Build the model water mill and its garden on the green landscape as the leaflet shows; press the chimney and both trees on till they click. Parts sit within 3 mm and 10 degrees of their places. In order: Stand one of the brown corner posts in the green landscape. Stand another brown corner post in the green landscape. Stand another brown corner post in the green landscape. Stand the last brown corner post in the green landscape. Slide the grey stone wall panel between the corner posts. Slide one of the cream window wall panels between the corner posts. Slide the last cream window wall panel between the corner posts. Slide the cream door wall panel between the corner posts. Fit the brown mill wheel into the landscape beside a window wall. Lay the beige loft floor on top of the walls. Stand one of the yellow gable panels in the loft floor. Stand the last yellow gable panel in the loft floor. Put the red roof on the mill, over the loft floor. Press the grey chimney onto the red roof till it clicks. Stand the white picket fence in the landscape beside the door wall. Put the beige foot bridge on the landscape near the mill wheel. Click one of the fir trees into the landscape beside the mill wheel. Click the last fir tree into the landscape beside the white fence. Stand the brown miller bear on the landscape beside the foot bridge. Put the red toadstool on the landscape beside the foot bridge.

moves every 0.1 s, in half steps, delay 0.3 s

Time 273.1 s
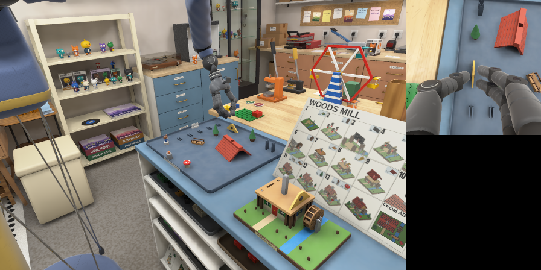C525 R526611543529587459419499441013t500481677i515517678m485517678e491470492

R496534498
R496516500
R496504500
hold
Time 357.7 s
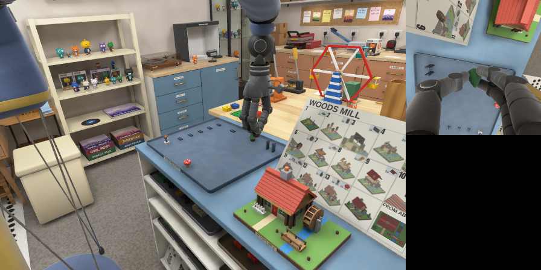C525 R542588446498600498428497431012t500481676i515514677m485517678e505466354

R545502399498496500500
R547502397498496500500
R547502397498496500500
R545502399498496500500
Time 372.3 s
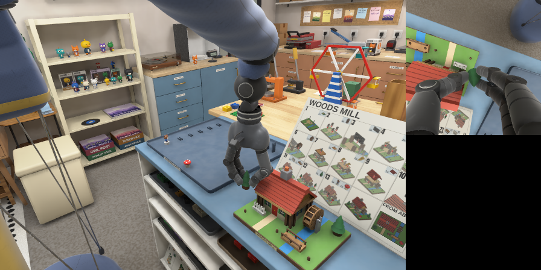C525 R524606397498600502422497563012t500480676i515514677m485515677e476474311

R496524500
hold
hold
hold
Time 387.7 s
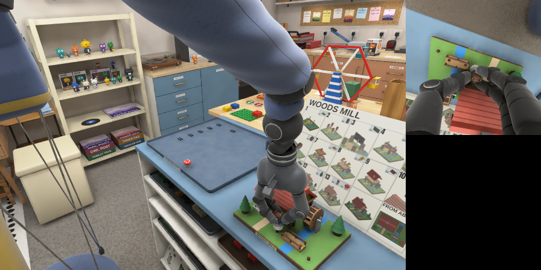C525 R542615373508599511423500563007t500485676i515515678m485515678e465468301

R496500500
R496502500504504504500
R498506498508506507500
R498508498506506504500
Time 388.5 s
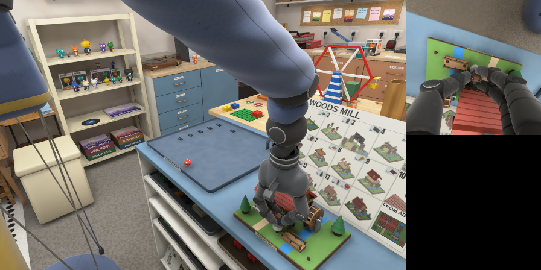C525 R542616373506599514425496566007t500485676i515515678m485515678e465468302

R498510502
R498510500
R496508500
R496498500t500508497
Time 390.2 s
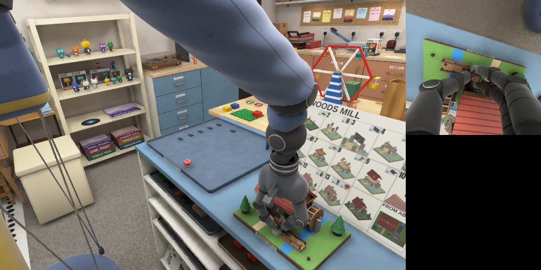C525 R542620373506599514425495566010t500484676i515516678m485517678e467468303

Ri500506500m500505500
hold
Rt500499500
R496480500
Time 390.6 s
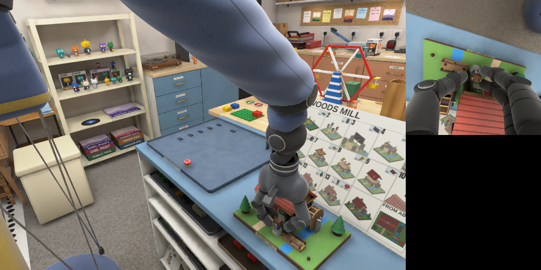C525 R542620373506599514425495566026t500475676i515524678m485524678e467468303

R496458502
R487438515500502500500
R472432536500504502500
R456444561498508502500
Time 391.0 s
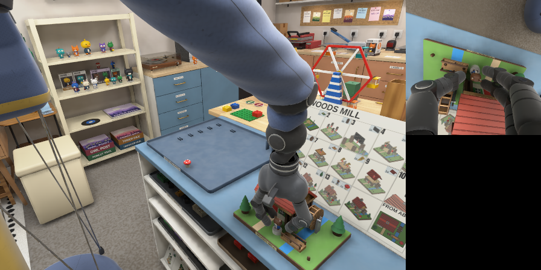C525 R542619373506599514425495566031t500473676i515526678m485526678e466468302

R445468581496510502500
R436490594496512504500
R434500594496512504500
R434502594496514504500
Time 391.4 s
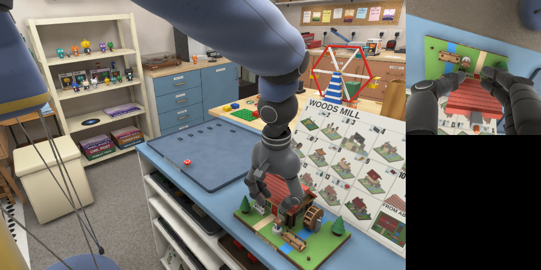C525 R538607378506599514426495568031t500473677i515526678m485526678e463466300

R434500594496514504500
R432500594496514504500
R434502594496514504500
R434502594496516504500
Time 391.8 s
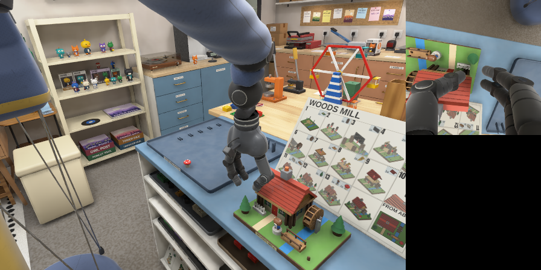C525 R526605396506599510433497574031t500473677i515526678m485526678e470468306

R434502594496516504500
R434502594498516504500e563534580
R434502594498514504500e562528586
R434500594496514504500e562530592
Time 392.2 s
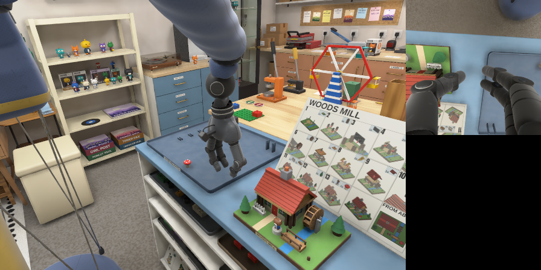C525 R511605418505600506443498582031t500473677i515526678m485526678e482474317

R434502592496514504500e558534596
R432504592496514504500e554536600
R434506592496514504500e551532606
R436510588498512504500
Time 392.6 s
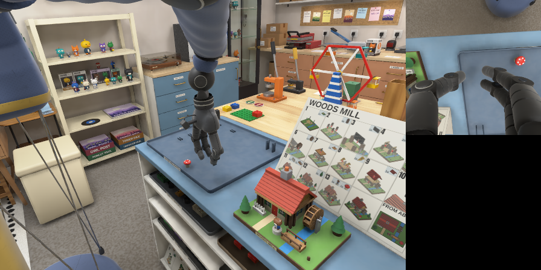C525 R498606438503600504452498588031t500473677i515526678m485526678e494480335

R443516580498508502500
R460524554498506502500
R478534525
R492528505
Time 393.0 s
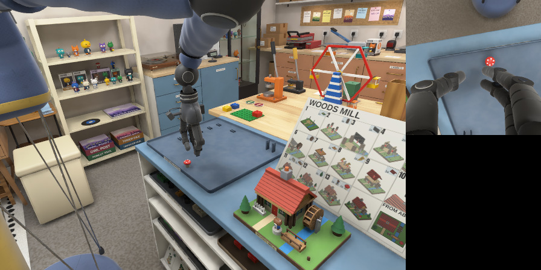C525 R486607455501600501460499592031t500473677i515526678m485526678e505487358

R496512500502502500500
hold
hold
hold
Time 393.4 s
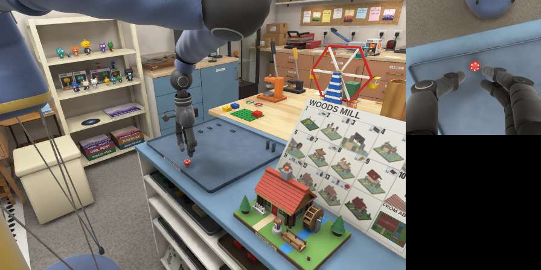C525 R479614464500600500464500593031t500473676i515526678m485526678e509492368

hold
R492514499t500496500i500503500m500504500
R488528499
R486542499498500498500t500497500
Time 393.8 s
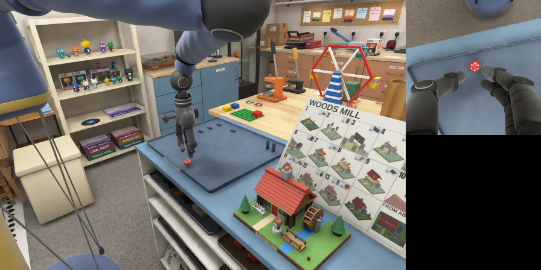C525 R479614464500600501465499594031t500473676i515526678m485526678e508492368

R488546499
R490542497
R492530499
R494516498e498500496
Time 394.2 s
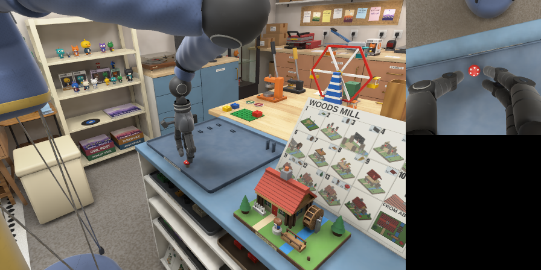C525 R478621464500600500465500594037t500469677i515529678m485529678e508495369

R496504500e498496494
hold
hold
Rt500504500i500495500m500496500
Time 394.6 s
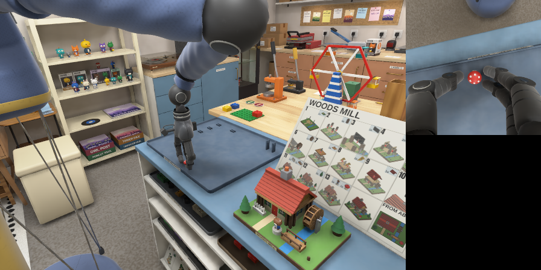C525 R477626464500600500465500594038t500469677i515529678m485530678e508498371

Rt500512500i500487500m500488500
Rt500512500
Rt500507500i500494500m500490500
Rt500501499i500498499m500499499
Rt500505498i500496498m500497499
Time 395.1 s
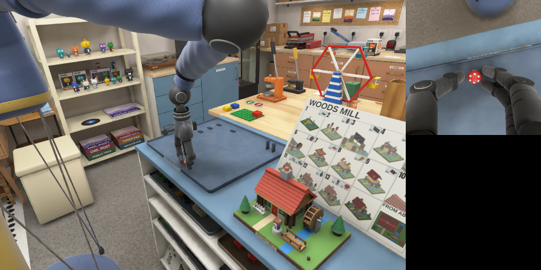C525 R477626464500600500465500594030t500473677i515525679m485526678e508498371

Rt500509496i500493497m500495497
Rt500511496i500492497m500493497
hold
Rm500493498
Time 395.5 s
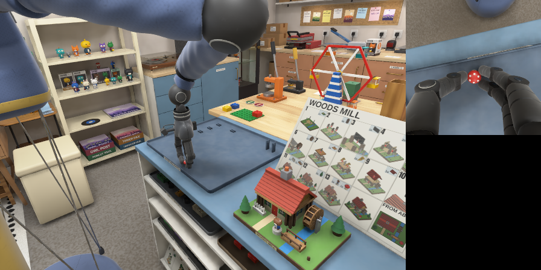C525 R477626464500600500465500594020t500477677i515520678m485521678e508498371

hold
hold
R496474500
R498448500500496500500
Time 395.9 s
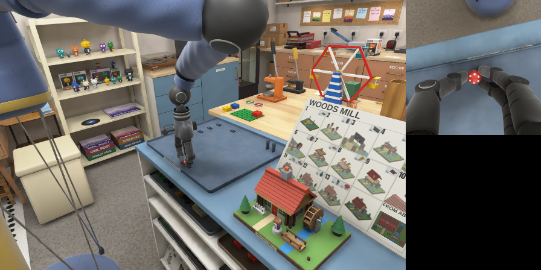C525 R477626464500600500465500594018t500479676i515519678m485520677e508498371

R505420492500486500500
R511406479500478500500
R525410456500472500500
R540426437498470502500
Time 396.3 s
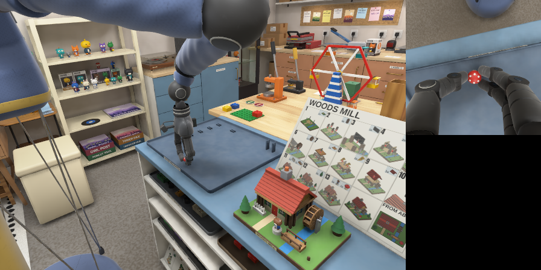C525 R478621464500600500464500593018t500479676i515519678m485520678e508496369

R551450419498466502500
R558472412500464502500
R558488410500462502500
R558496412500462500500
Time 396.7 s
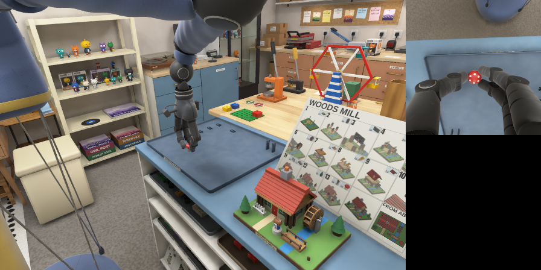C525 R483603455500600501447500585018t500479676i515519678m485520678e505486356

R556500415500462500500
R554502417500462500500
R553500419500462500500
R551500421500462500500
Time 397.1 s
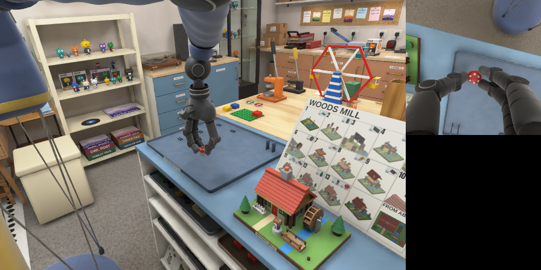C525 R496600437499600501426499567018t500479676i515519678m485520678e494480335

R551502421500462500500
R551502423500462500500
R551500423500462498500
R549500421500462498500e474494474
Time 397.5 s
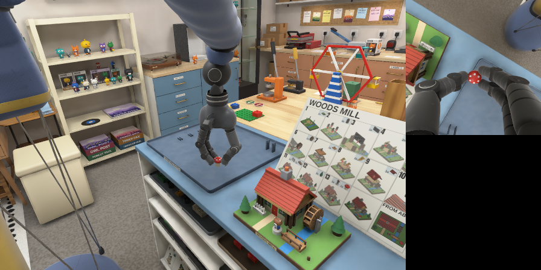C525 R507600421498600501412498547018t500479676i515519678m485520678e484475321

R551500421500462500500
R551500421500462500500
R553500419500462500500
R553502419500462500500
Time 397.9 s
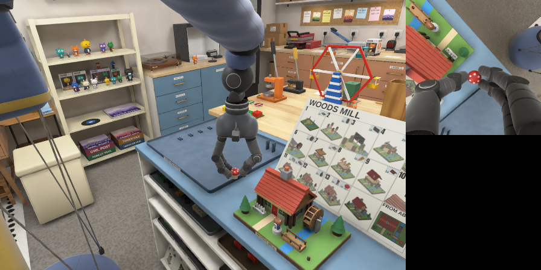C525 R518600405498600500402498521018t500479676i515519678m485520678e477471312

R556500417500462500500
R556500413500462500500
R558502410498464500500
R560506410498464498500
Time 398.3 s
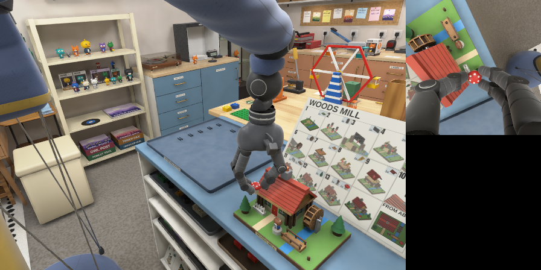C525 R531601385497600500401497489018t500479676i515519678m485520678e471469307

R560516412500464498500
R556526415500468498500
R538548438498472500500
R522566465498476498500
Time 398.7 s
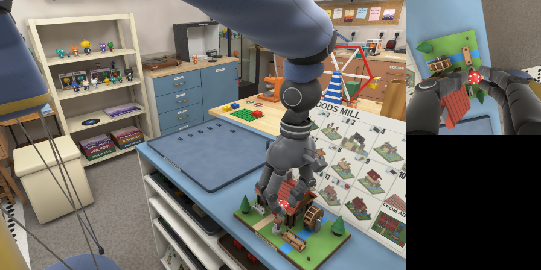C525 R544602367496600499407496463018t500479676i515519678m485520678e469467305

R507564486498484498500
R498548496
R494524502500498498500
Re521530521
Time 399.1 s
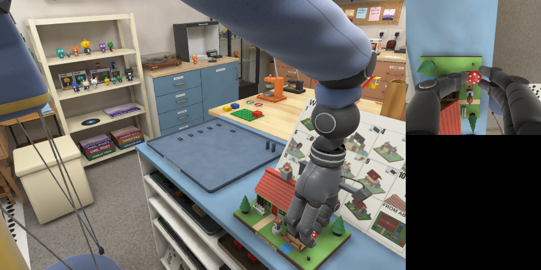C525 R554612353496600498417496444018t500479676i515519678m485520678e472468308

hold
hold
hold
R498500502
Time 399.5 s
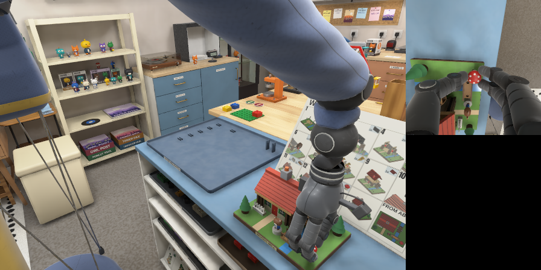C525 R554619352496600498419496442018t500479676i515519678m485520678e474470309

R498504500502500496500
R496506500507498492500
R496506498
R496506498
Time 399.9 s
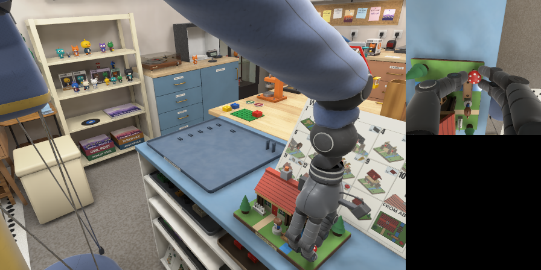C525 R554618352497600498419496442018t500479676i515519678m485520678e474470309

R498510502
R498510502
R498510502
R496510500
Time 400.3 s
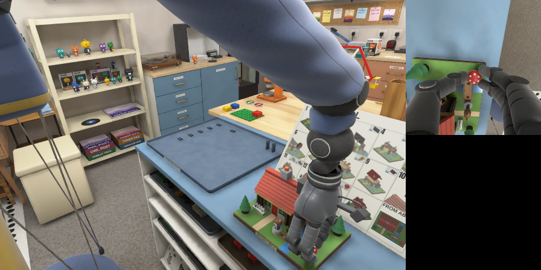C525 R554620352500600500420500441018t500479676i515519678m485520678e472469308

R496510500
R496508500
R496498500
hold
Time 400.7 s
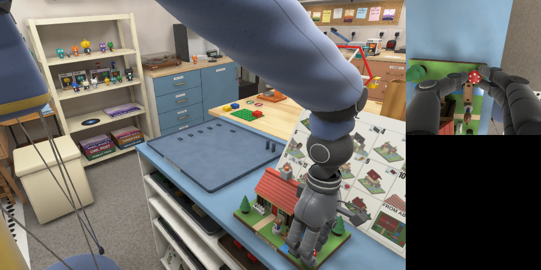C525 R554622352500600500419500441018t500479676i515519678m485520678e473470309

hold
hold
hold
hold
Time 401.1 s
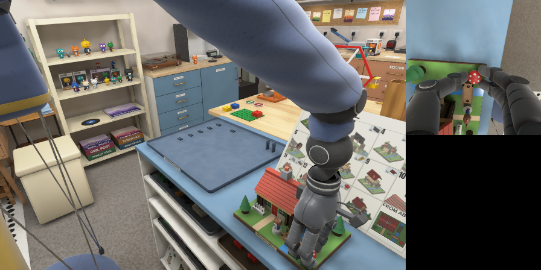C525 R554623352500600501419500441018t500479676i515519678m485520678e473470309

Ri500494498
Rt500504499i500497499m500497499
Rt500499500i500501500m500501500
Rt500498500i500502500m500502500
Rt500497500i500503500m500503500
Rt500496500i500504500m500504500
Rt500495500i500507500m500505500
hold
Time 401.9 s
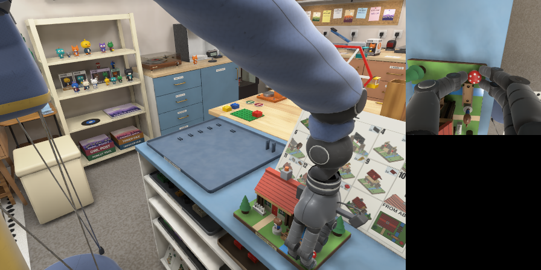C525 R554623352500600501419500441022t500477676i515521678m485522678e473470309

Rm500502500
Rt500499500i500501500
Rt500499500
R496484500
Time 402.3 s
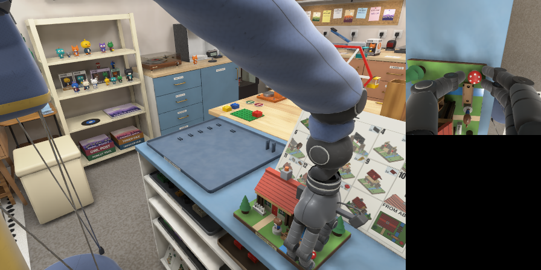C525 R554623352500600501419500441032t500472676i515527678m485527678e473470309

R496460500
R496432500
R496408502
R496396504
R496392506
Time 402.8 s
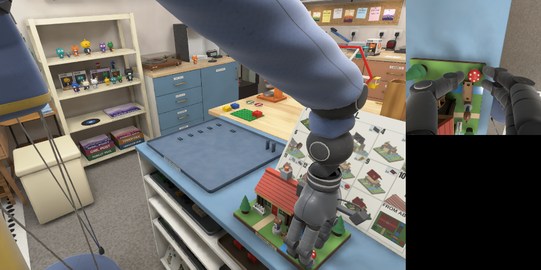C525 R554620352500600500419500441034t500471676i515527678m485527678e472469307

R493390508e498504498
R491390511
R489392517
R480396525
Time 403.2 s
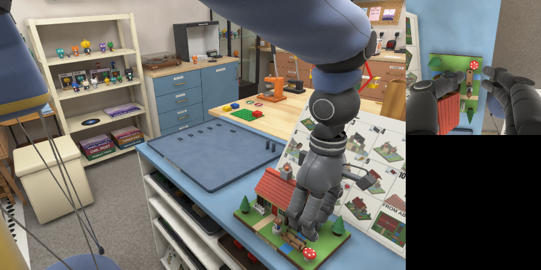C525 R554602353501600501419501441034t500471676i515527678m485527678e465464302

R471410542
R458436563
R449466577
R449488579e536500528
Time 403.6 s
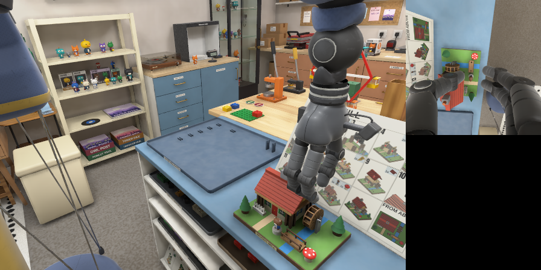C525 R551577356501600501419501441034t500471676i515527678m485527678e460461298

R458506563e538494531
R471518542e534492528
R485516521e527496522
hold
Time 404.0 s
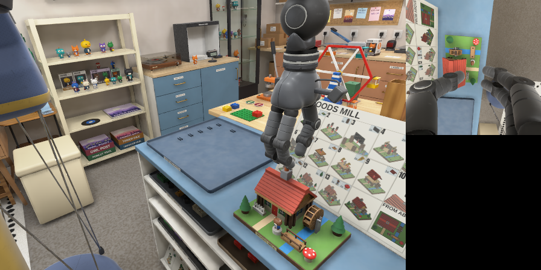C525 R544568368501600500419501441034t500471676i515527678m485527678e460460298

hold
hold
hold
hold
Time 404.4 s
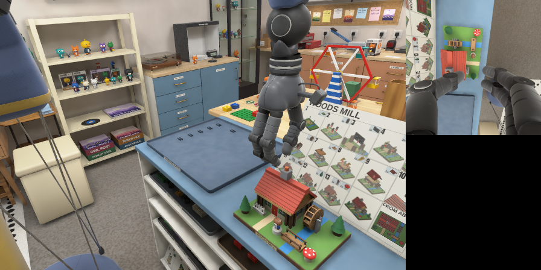C525 R539571376500600500419500441034t500471676i515527678m485527678e463457300

hold
hold
hold
R496496502
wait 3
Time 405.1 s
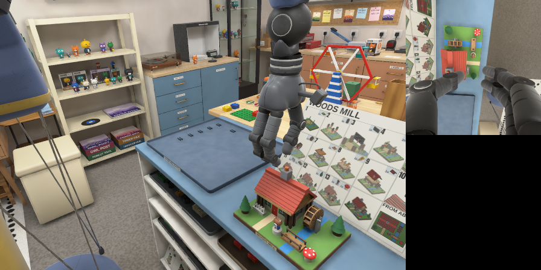C525 R539571376500600501419500441034t500471676i515527678m485527678e463457300

hold
hold
hold
R496498500
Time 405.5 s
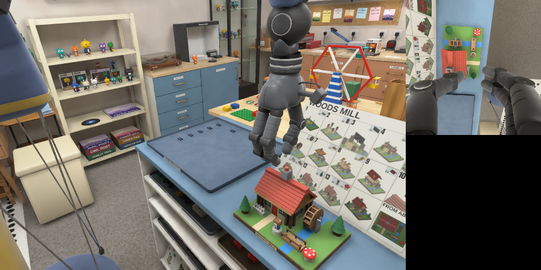C525 R539571376500600501419500441034t500471676i515527678m485527678e463457300

hold
hold
hold
hold
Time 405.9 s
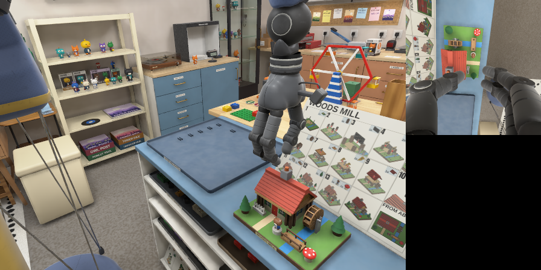C525 R539571376500600501419500441034t500471676i515527678m485527678e462457300

done
